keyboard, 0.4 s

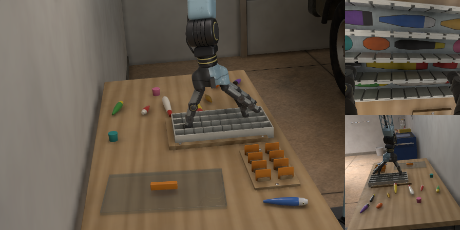R 94 664 1560, 11 99 0, 99 -11 6, 152, tips 0 -93 176, 30 125 157, 0 90 178, -30 124 157. Camera 723, -3 38 92, 100 7 0

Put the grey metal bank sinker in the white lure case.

> f4
